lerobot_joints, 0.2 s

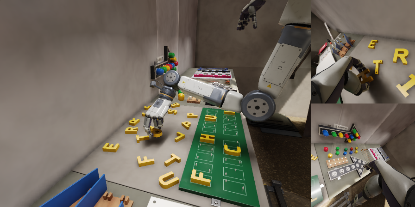R joints 99 10 -76 100 -116 102 -97, 517 59 460, 0 0 -100, 100 0 0, 96, tips 15 -12 123, 21 106 124, 4 106 125, -13 107 122, -28 104 102. L joints 3 14 43 91 -28 -94 74, 289 636 54, 0 0 -100, 54 -84 0, 35, tips 15 -23 124, 24 -72 125, 6 -72 125, -10 -42 56, -22 -42 51. Torso joints 882. Base. Camera -345 784 413, 91 -22 -34, -25 -97 -3
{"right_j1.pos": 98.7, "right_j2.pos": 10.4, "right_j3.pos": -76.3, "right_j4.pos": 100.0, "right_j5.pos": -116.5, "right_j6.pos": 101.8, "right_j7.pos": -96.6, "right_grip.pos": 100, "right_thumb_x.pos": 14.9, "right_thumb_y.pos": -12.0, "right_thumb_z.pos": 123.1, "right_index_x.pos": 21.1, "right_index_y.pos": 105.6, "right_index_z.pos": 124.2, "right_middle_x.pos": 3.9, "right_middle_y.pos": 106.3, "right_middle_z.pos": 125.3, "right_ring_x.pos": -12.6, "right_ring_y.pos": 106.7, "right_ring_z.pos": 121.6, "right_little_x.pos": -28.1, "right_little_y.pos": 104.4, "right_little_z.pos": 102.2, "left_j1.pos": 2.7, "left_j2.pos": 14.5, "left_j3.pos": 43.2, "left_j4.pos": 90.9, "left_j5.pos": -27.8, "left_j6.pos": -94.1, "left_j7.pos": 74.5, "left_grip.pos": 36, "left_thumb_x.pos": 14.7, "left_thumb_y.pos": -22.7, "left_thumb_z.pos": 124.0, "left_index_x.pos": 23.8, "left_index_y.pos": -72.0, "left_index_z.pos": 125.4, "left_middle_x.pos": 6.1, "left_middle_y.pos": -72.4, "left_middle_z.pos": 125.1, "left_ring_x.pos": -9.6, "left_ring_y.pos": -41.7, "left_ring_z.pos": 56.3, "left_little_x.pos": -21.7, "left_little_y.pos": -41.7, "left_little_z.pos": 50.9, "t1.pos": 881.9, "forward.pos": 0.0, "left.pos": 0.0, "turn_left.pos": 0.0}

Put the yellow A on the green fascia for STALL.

{"right_j1.pos": 98.7, "right_j2.pos": 10.4, "right_j3.pos": -76.3, "right_j4.pos": 100.2, "right_j5.pos": -116.5, "right_j6.pos": 101.8, "right_j7.pos": -96.4, "right_grip.pos": 100, "right_thumb_x.pos": 14.9, "right_thumb_y.pos": -12.0, "right_thumb_z.pos": 123.1, "right_index_x.pos": 21.1, "right_index_y.pos": 105.6, "right_index_z.pos": 124.3, "right_middle_x.pos": 3.9, "right_middle_y.pos": 106.3, "right_middle_z.pos": 125.3, "right_ring_x.pos": -12.6, "right_ring_y.pos": 106.7, "right_ring_z.pos": 121.6, "right_little_x.pos": -28.1, "right_little_y.pos": 104.4, "right_little_z.pos": 102.2, "left_j1.pos": -7.0, "left_j2.pos": 12.0, "left_j3.pos": 37.9, "left_j4.pos": 103.5, "left_j5.pos": -20.6, "left_j6.pos": -90.8, "left_j7.pos": 66.3, "left_grip.pos": 21, "left_thumb_x.pos": 15.6, "left_thumb_y.pos": -38.2, "left_thumb_z.pos": 120.8, "left_index_x.pos": 23.1, "left_index_y.pos": -63.9, "left_index_z.pos": 123.9, "left_middle_x.pos": 5.5, "left_middle_y.pos": -64.0, "left_middle_z.pos": 122.3, "left_ring_x.pos": -10.1, "left_ring_y.pos": -42.2, "left_ring_z.pos": 55.8, "left_little_x.pos": -21.3, "left_little_y.pos": -41.4, "left_little_z.pos": 51.5, "t1.pos": 882.4, "forward.pos": 0.0, "left.pos": 0.0, "turn_left.pos": 0.0}
